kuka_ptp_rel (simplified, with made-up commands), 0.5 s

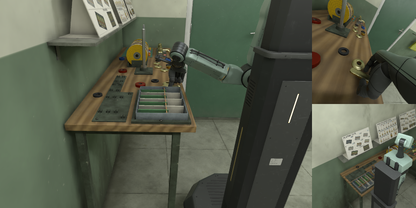R joints -83 0 112 -42 -107 91, 267 379 2, 9 15 -98, 94 -34 3, 13, tips 22 32 129, 24 77 131, 8 52 89, -14 48 80. Torso joints 672. Base. Camera -821 479 407, 90 -1 -43, 0 -100 2

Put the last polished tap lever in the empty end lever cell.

PTP_REL {A1 0.01, A2 -0.07, A3 -0.39, A4 0.10, A5 0.35, A6 0.32}
GRIP(4.8)
SET_thumb({thumb_x -0.4, thumb_y 5.5, thumb_z -0.4})
SET_index({index_x 0.0, index_y -3.8, index_z -0.7})
